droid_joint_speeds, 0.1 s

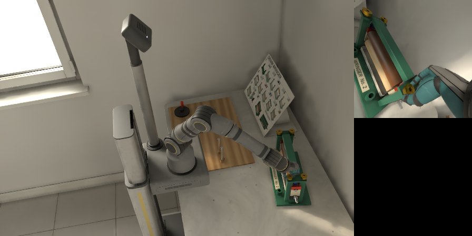R joints 46 30 15 96 35 33 -71, 516 -213 937, 0 0 -100, 99 17 0, 14, tips 13 21 105, 12 58 106, 5 37 62. Torso joints 540. Base. Camera 38 -1185 2283, 2 74 -67, 98 -13 -12

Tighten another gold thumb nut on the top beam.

[0.00, 0.00, 0.00, 0.00, 0.00, 0.00, 0.00, 1.00, 0.025, 0.152, -0.085, 0.034, -0.145, -0.096, 0.000, -0.001, -0.020, 0.000, 0.000, 0.000, 0.00]
